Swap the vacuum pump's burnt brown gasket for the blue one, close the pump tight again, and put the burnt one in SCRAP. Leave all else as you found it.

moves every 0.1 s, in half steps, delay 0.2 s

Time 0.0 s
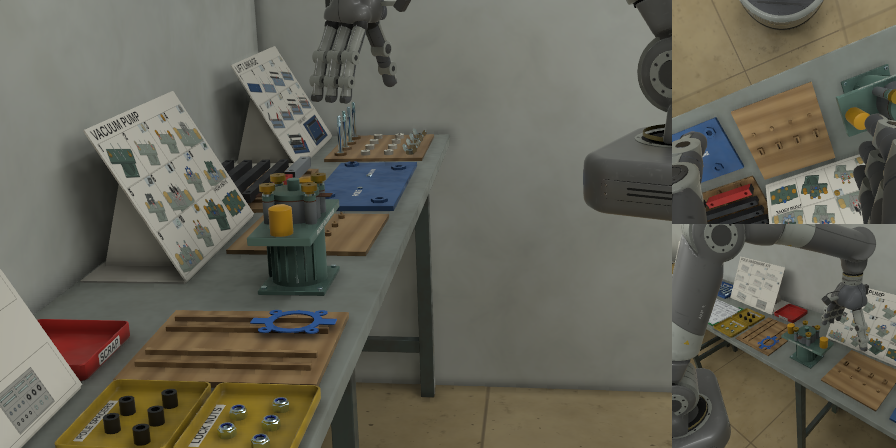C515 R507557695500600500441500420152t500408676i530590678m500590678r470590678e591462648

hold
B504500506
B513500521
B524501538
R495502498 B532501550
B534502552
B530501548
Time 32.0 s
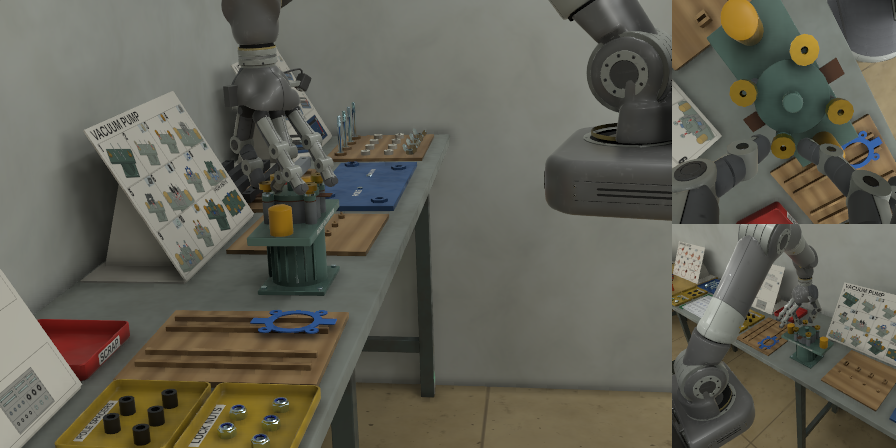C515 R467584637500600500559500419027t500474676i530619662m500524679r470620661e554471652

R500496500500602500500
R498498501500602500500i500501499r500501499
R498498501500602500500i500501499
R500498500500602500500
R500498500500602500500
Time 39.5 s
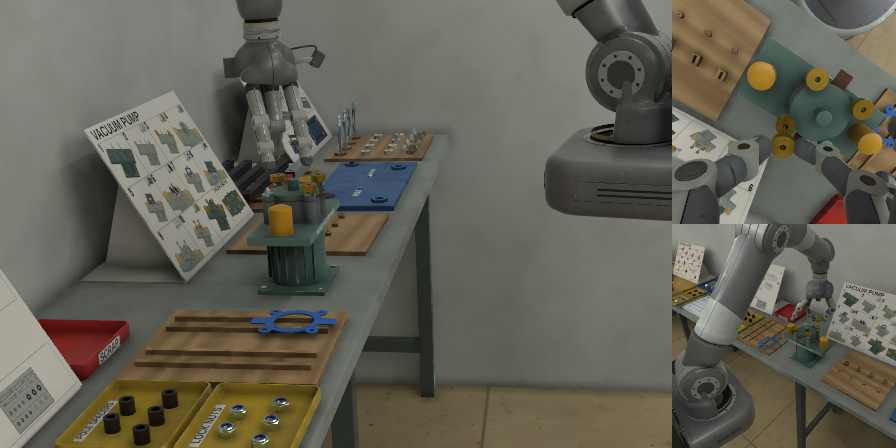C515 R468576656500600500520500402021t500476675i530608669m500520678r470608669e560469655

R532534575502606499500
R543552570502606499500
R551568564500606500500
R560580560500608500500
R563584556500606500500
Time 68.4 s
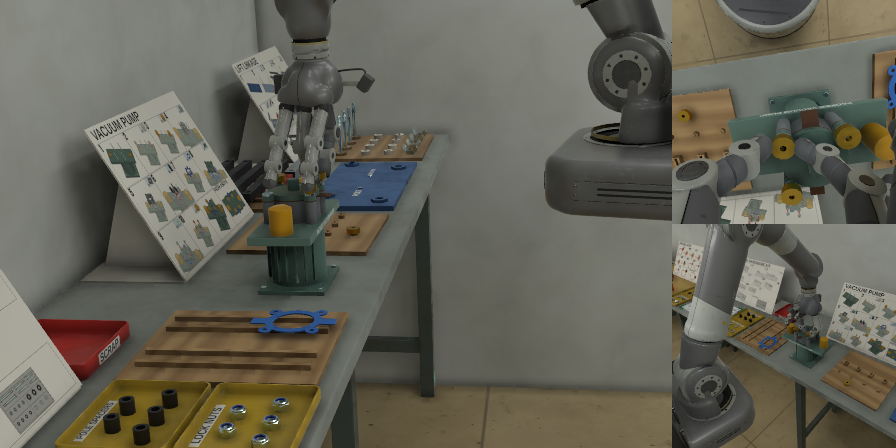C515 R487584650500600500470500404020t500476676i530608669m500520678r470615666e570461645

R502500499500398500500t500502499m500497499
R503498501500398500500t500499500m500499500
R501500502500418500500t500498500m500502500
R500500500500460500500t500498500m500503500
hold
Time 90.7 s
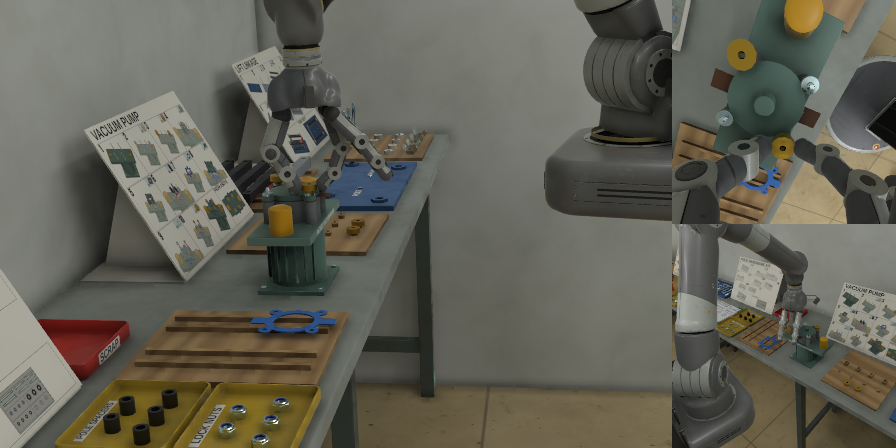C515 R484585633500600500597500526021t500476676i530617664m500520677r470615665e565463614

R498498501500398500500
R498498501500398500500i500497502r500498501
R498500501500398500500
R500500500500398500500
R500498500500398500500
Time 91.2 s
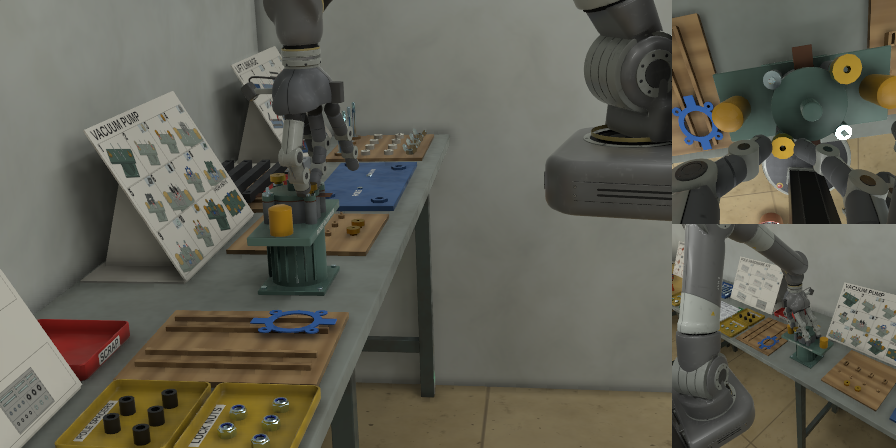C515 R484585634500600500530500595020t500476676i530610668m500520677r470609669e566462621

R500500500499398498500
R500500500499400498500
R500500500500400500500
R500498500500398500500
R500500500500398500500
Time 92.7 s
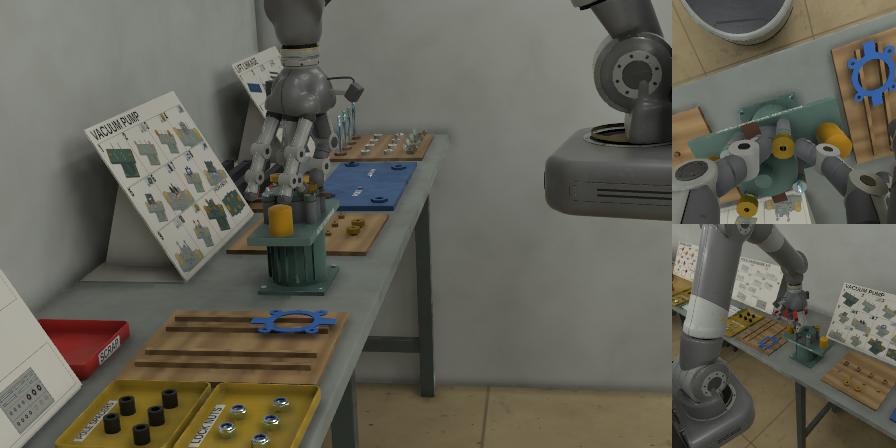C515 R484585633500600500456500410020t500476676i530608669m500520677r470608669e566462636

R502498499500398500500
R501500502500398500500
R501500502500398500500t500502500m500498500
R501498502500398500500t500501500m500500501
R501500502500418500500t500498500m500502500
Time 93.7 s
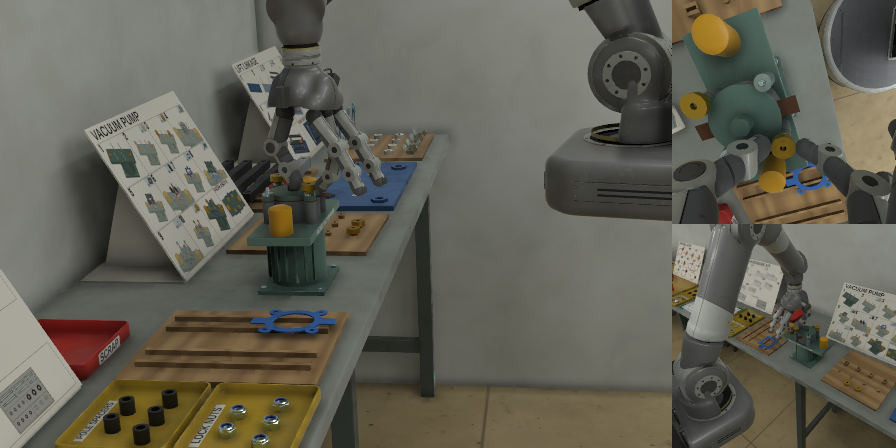C515 R484585633500600500585500447025t500474676i530608669m500522678r470608669e567463644

R500498500500588500500
R499496498500602500500i500503498r500503498
R499498498500602500500i500509493m500501500r500509494
R500498500500602500500i500509493r500509494
R500498500500602500500
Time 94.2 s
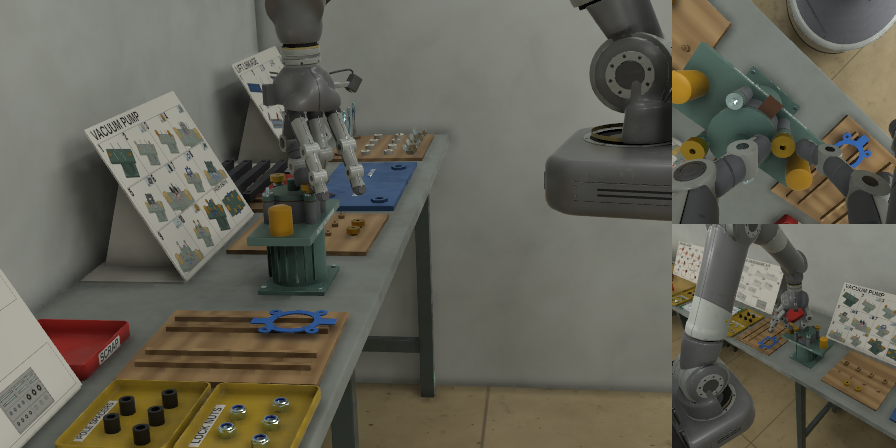C515 R484584633500600500536500407024t500474676i530610668m500522678r470610668e567462641

R500498500500602500500i500504497r500504497
R500498500500602500500i500503498r500503497e499498476
R500498500500602500500
R500498500500600500500
R499500503500600500500
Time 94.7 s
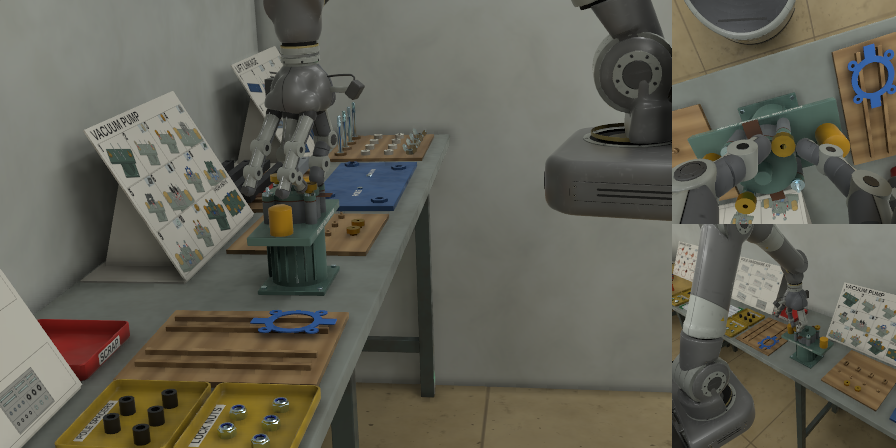C515 R483584633500600500441500419025t500474676i530619661m500523678r470619662e567461636

R499500503500602500500i500502499r500502499
R500500500500602500500
R502500499500600500500
R501500502500600500500
R501500502500602500500i500501499r500501499
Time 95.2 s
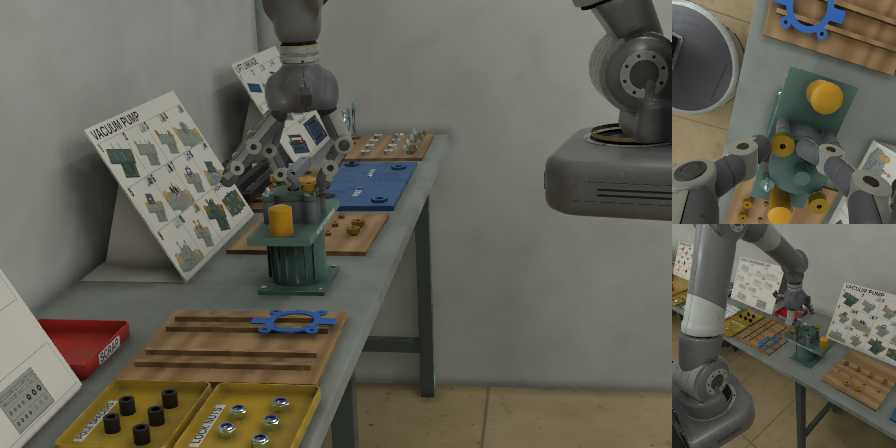C515 R483584633500600500400500505025t500475676i530622659m500523678r470622660e566461631

R500500500500602500500r500502498
R500500500500602500500
R501500502500600500500i500501499
R503502501500600500500i500501499r500501499
R502502499500602500500i500501499
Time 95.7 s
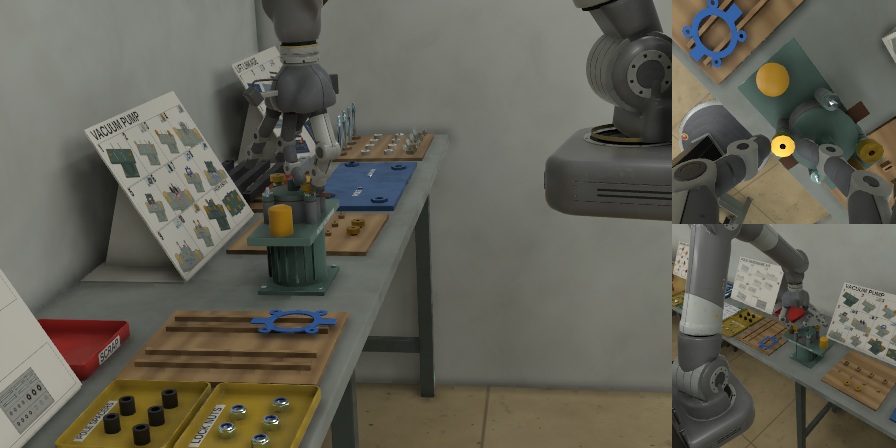C515 R483584634500600500450500587025t500475676i530623659m500523678r470623658e566461627

R500502500500602500500
R501502502502600499500
R502502499502602499500
R500502500501602502500
R500502500501600502500
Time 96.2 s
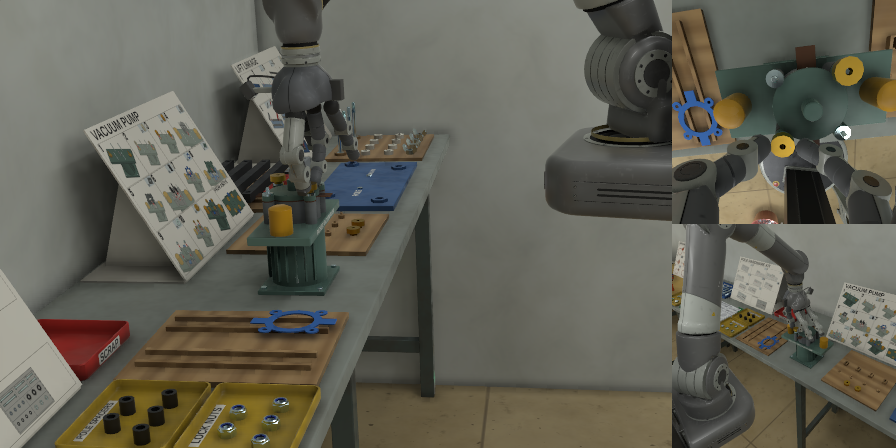C515 R484584634500600500545500589025t500474676i530624658m500523678r470624657e566462622

R500500500500600500500t500502500i500501499m500499500r500501500
R500500500500602500500t500501500m500496500
R500500500500602500500
R502500499500574500500m500496500
R500500500500532500500t500502500m500499500
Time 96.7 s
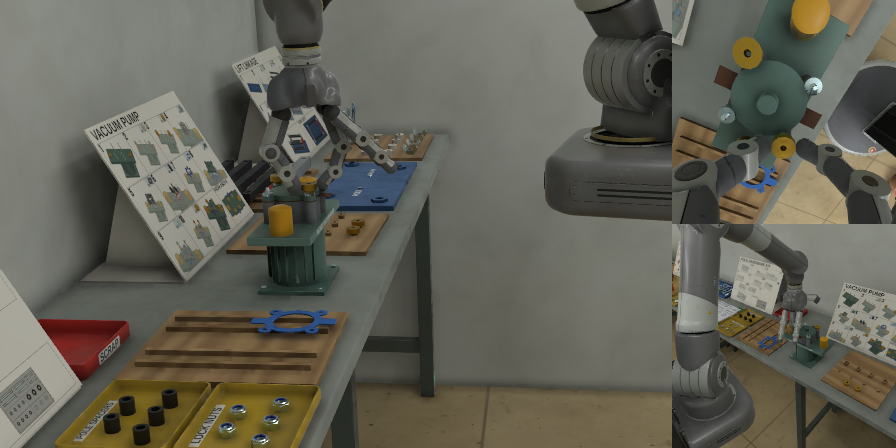C515 R484584634500600500599500511023t500475676i530625657m500521678r470625657e566462616

Rt500504499i500496504m500496499r500497503
R500500500i500493506m500496498r500494505
Rt500505498i500493506m500495498r500493506
R500500500500472500500i500494505r500494505
R500500500500428500500t500504499i500494505r500494505
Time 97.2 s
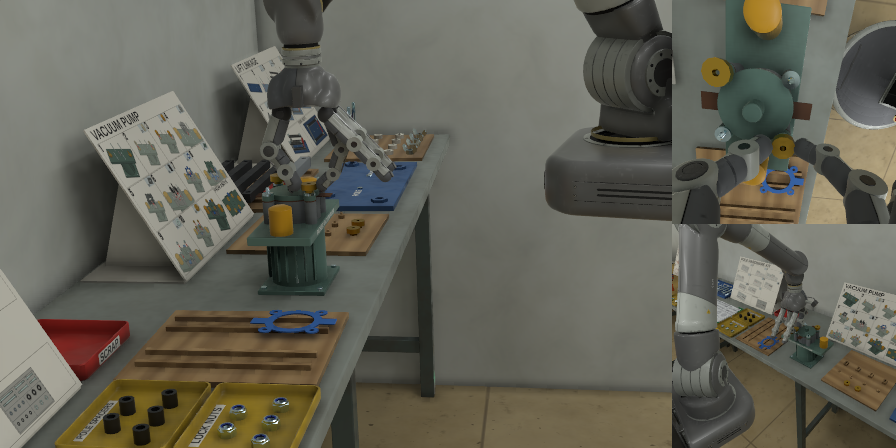C515 R484585633500600500599500487021t500476676i530620661m500520678r470621660e565463614

R501500502500404500500
R501500502500398500500i500498502m500495499r500498502
R500500500500398500500
R500500500500398500500
R501500502500398500500
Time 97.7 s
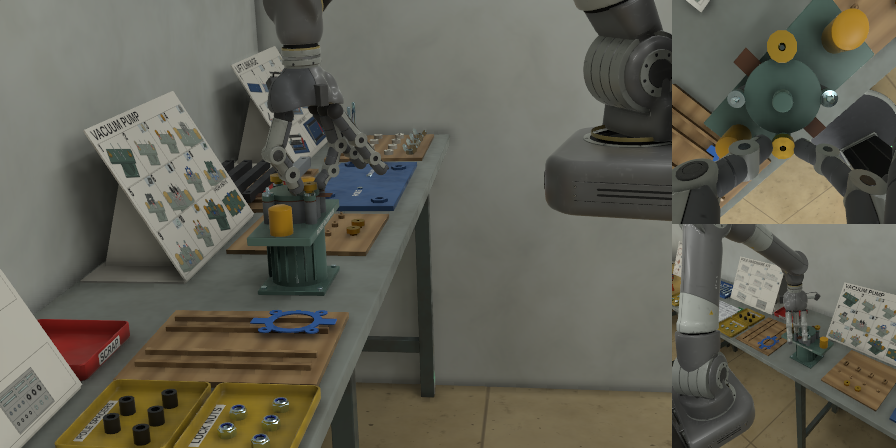C515 R484585634500600500581500559020t500476676i530614666m500520678r470614666e566462618

R501500502500398500500
R500500500500398500500
R498500501500400500500
R498500501500398500500
R500500500500398500500
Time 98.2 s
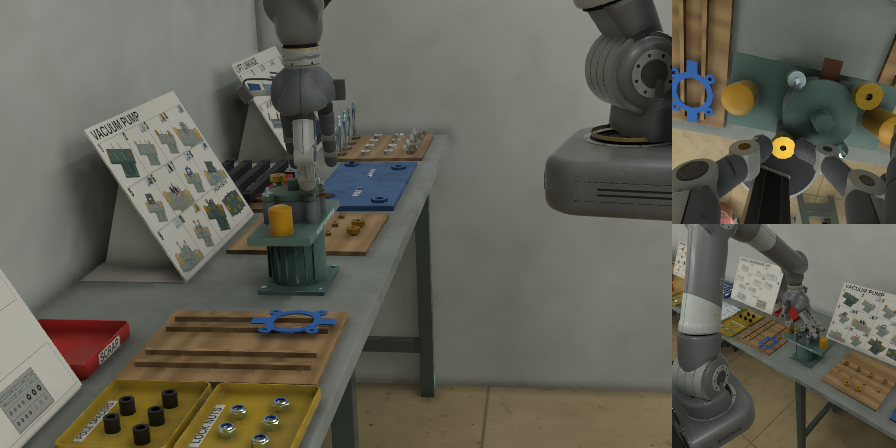C515 R484585634500600500495500600020t500476676i530613667m500520678r470613667e566461624

R500500500500398500500
R500500500499400498500
R500500500499398498500
R500500500500398500500
R500500500500398500500
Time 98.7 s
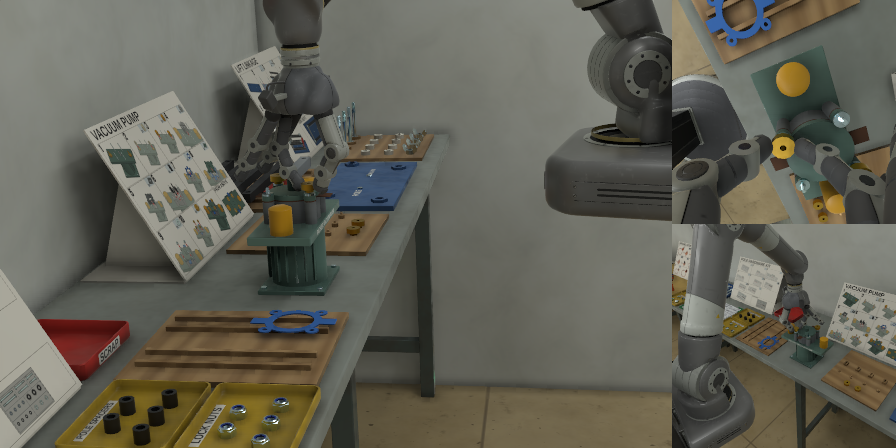C515 R483584634500600500414500550020t500476676i530613667m500520678r470613667e566461629

R500500500500398500500
R500500500500398500500
R500500500500398500500
R500500500499400498500
R502500499499400498500
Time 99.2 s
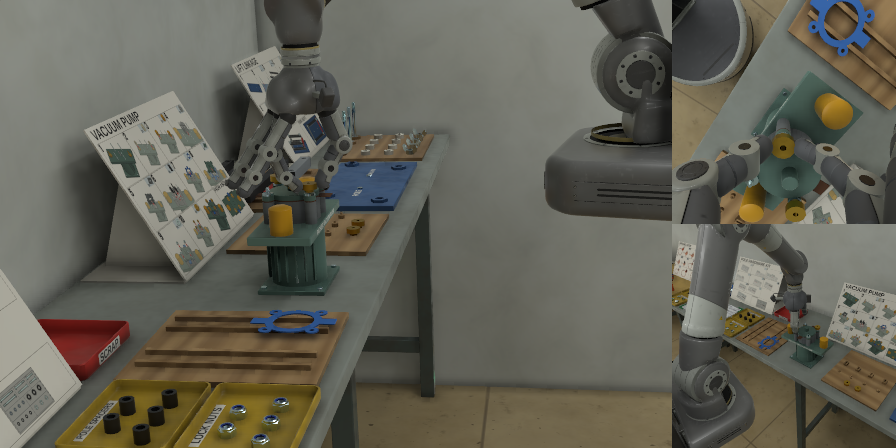C515 R483584633499600500411500454020t500476676i530613667m500520678r470613667e566461634

R502500499500398500500e500500509
R502500499500398500500
R502500499500398500500
R500500500500398500500
R500500500500398500500
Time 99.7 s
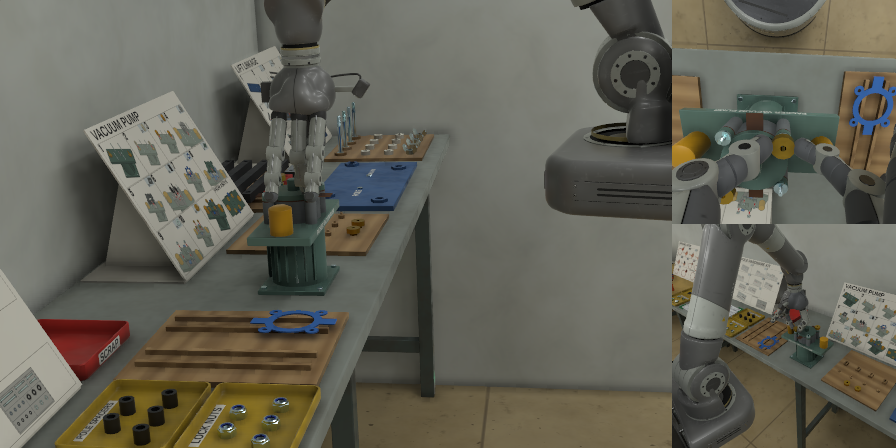C515 R484584633500600500489500401020t500476676i530613667m500520678r470613667e566461638

R500500500500398500500t500502499m500497499
R501500502500398500500t500501500i500501500m500499500r500501500
R501500502500412500500t500499500m500501500
R500500500500452500500t500497500m500503500
R500500500500486500500i500499501r500499501
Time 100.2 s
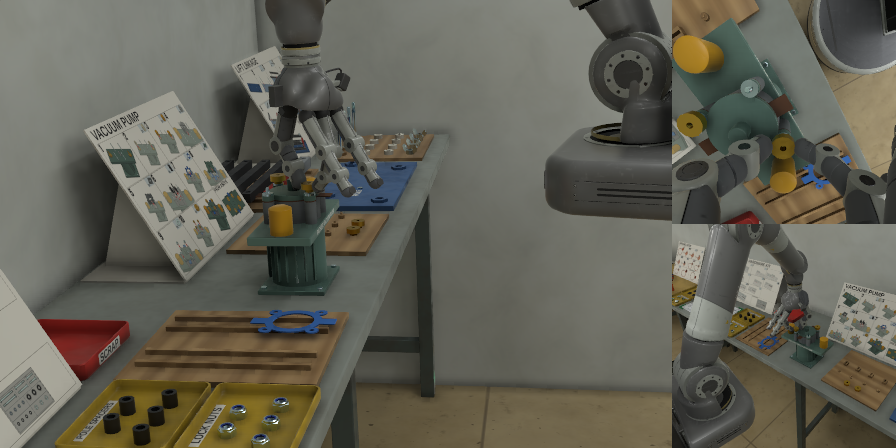C515 R484584633500600500577500436021t500476676i530613667m500520678r470613667e566462643

Ri500497502r500497502
Rt500501500i500503498m500501500r500503498
R500500500500516500500t500501500i500508494r500508494
R500498500500554500500i500511491r500511491
R500498500500588500500
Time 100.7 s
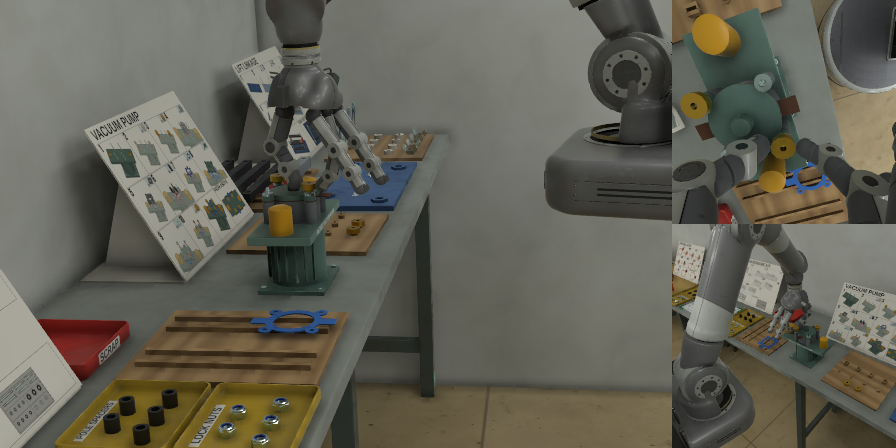C515 R484584633500600500584500446026t500474676i530613667m500523678r470613666e566462644

R499498498500600500500i500505496r500505496
R500498500500602500500r500505496
R500496500500602500500
R500496500500602500500i500504496r500502498
R500498500500602500500r500502498
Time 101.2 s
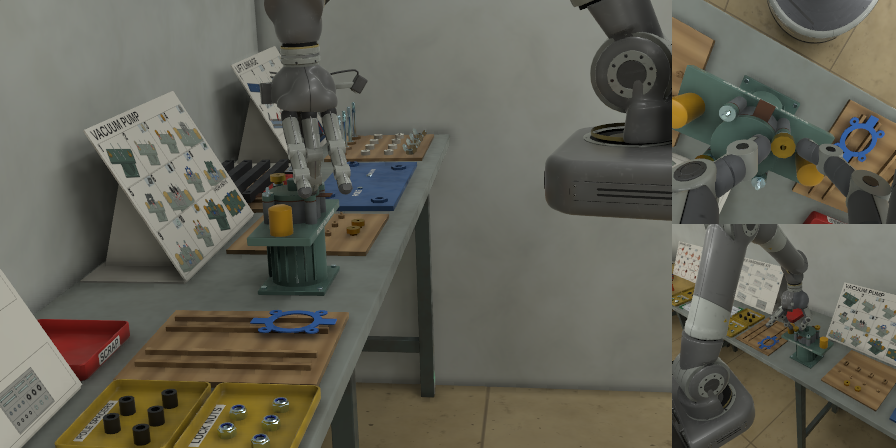C515 R484584633500600500513500401026t500474676i530621661m500523678r470622659e567462640

R500500500500602500500i500504496
R500500500500602500500r500504497
R500498500500600500500
R498498501500600500500r500502498
R499500503500602500500
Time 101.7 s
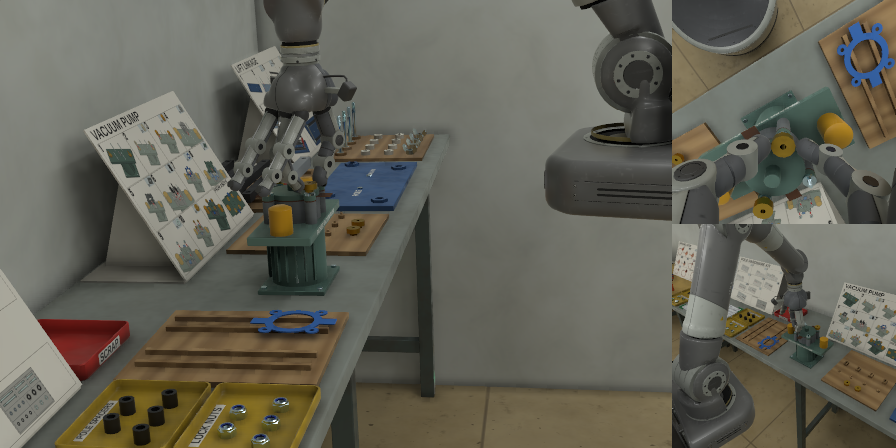C515 R483584633500600500424500435026t500474676i530621660m500523678r470623658e567461635

R501500502500602500500
R500500500500600500500i500505496
R500500500500602500500
R501500502500602500500i500503497
R503500501500600500500
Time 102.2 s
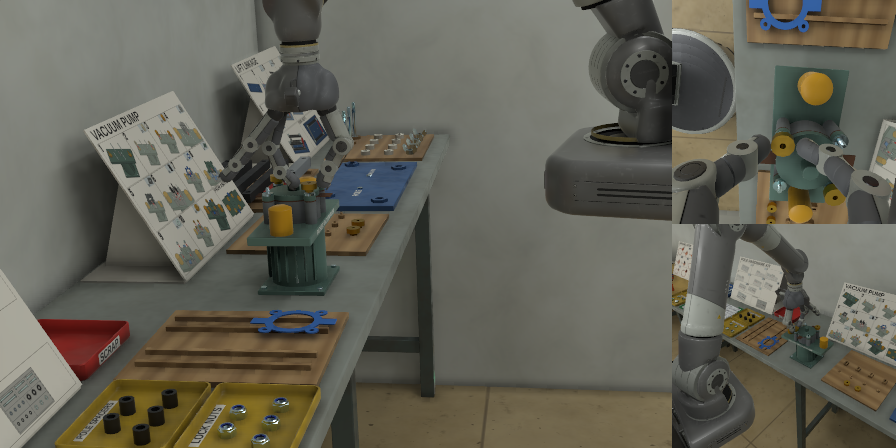C515 R483583634500600500404500528026t500474676i530623658m500523678r470625657e566461631

R502500499500600500500
R500500500500602500500
R500502500500602500500
R500502500500602500500
R503502501500600500500
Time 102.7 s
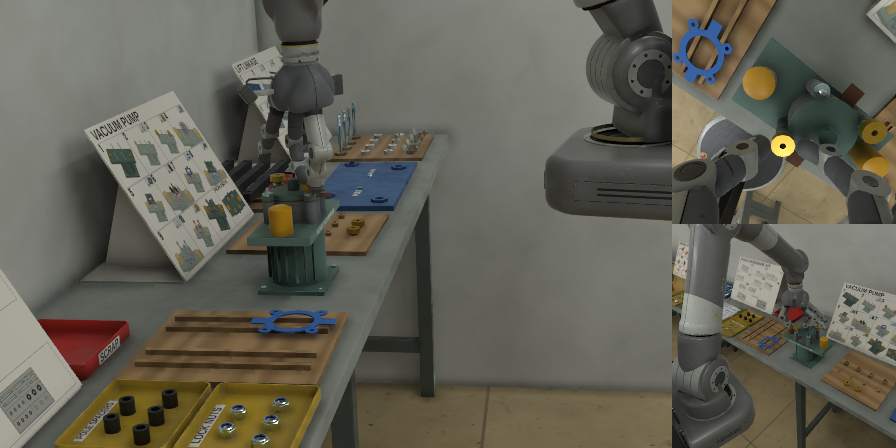C515 R483583634500600500472500596026t500474676i530625657m500523678r470625657e566461626

R502502499500600500500
R502502499502602499500
R500502500502602499500
R500502500500602500500
R500500500500602500500t500504500m500496500e499504471
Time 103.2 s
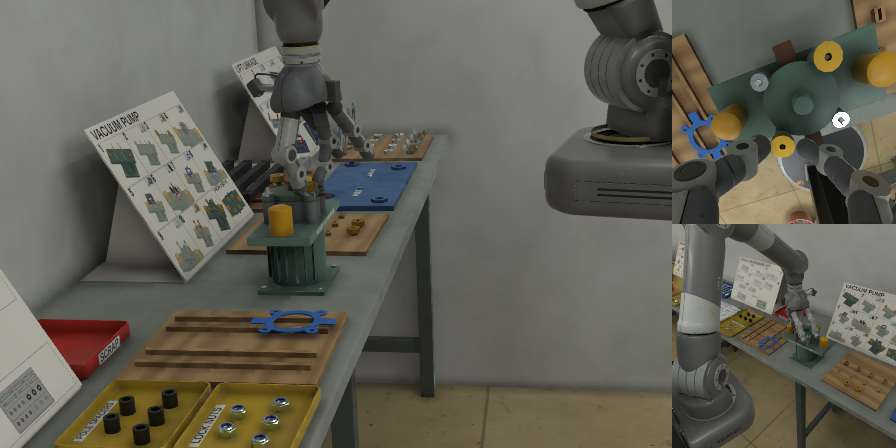C515 R484584634500600500565500576026t500474676i530625657m500523678r470625657e566462621

R500500500500600500500t500501500m500495500
R501500497500598500500m500495500
R500500500502566499500t500502499m500498499
R500500500502524499500t500505498i500496504m500495498r500496503
Ri500493506r500493506
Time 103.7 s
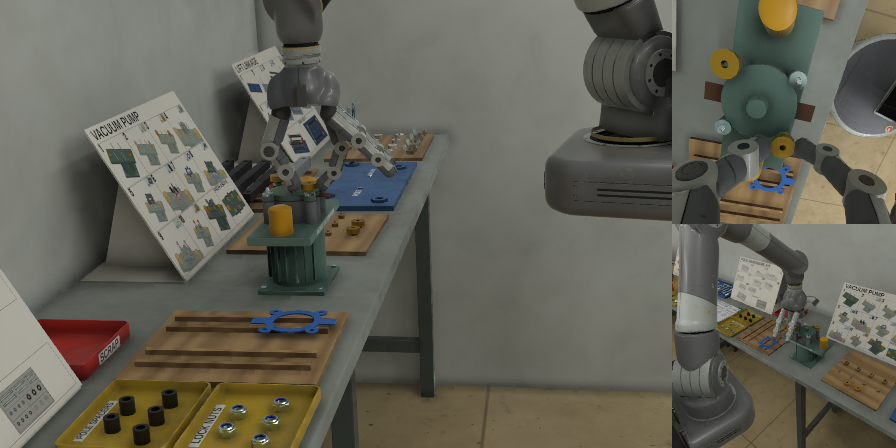C515 R484584633500600499600500492022t500475676i530625657m500520679r470625657e565463614

Ri500493506r500493506
R500500500500496500500i500494505r500492506
R501500502500464500500i500494505r500492506
R501498502500422500500i500494504
R501498502500402500500t500504499i500497502r500494504
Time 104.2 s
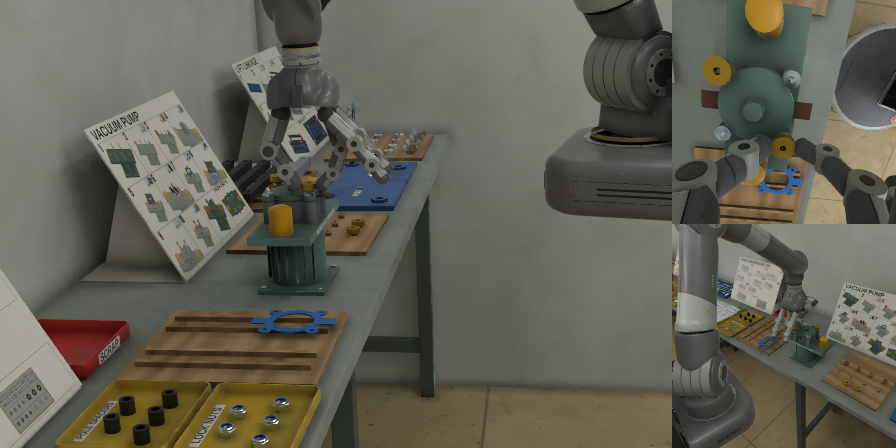C515 R484584633501600500600499492021t500476676i530618663m500520678r470615664e565463613

R500500500498398501500
R500500500498398501500i500497502
R501498502500398500500
R500500500500398500500
R500500500500400500500
